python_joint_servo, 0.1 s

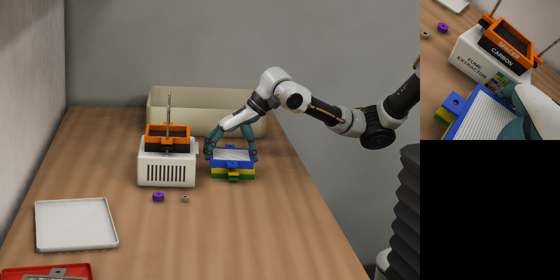R joints 10 39 115 29 -80 26, 484 -388 42, 2 3 -100, 98 -18 1, 96, tips 15 -13 122, 21 110 122, 4 109 124, -13 108 121, -27 99 105. Torso joints 297. Base. Camera 948 1263 623, -23 -93 -30, -97 22 5
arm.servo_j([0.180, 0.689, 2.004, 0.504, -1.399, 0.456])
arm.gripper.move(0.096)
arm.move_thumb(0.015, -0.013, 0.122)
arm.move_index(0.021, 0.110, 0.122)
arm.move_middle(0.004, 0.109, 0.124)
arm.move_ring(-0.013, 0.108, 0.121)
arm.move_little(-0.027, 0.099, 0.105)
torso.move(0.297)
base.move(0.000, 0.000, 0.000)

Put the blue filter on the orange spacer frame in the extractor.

arm.servo_j([0.213, 0.719, 2.034, 0.536, -1.447, 0.479])
arm.gripper.move(0.092)
arm.move_thumb(0.015, 0.025, 0.125)
arm.move_index(0.021, 0.088, 0.127)
arm.move_middle(0.004, 0.097, 0.124)
arm.move_ring(-0.012, 0.102, 0.123)
arm.move_little(-0.028, 0.103, 0.103)
